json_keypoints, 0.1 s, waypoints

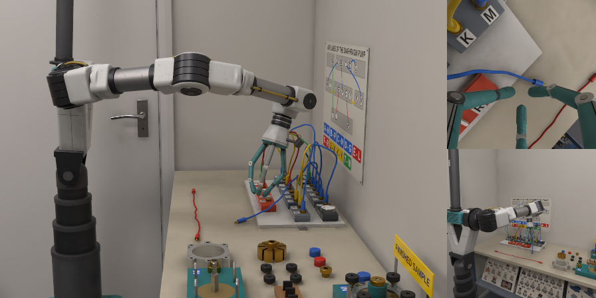R 594 -244 83, -32 -21 -92, -90 -22 36, 22, tips 0 -17 200, 15 9 199, -15 9 199. Base. Camera 350 -1933 583, 8 97 -21, 100 -8 0
{"arm": {"points": [632.4, -218.6, 193.7, 613.1, -239.5, 75.3, 574.9, -248.8, 90.6], "thumb": [0.0, -17.3, 199.9], "index": [14.9, 9.1, 199.5], "middle": [-15.3, 8.8, 199.4]}, "base": [0.0, 0.0, 0.000]}

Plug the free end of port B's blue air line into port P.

{"arm": {"points": [635.1, -221.6, 183.8, 610.0, -253.2, 68.9, 570.8, -247.9, 83.7], "thumb": [0.0, -17.9, 199.9], "index": [14.8, 9.0, 199.5], "middle": [-15.9, 9.6, 199.2]}, "base": [0.0, 0.5, 0.000]}
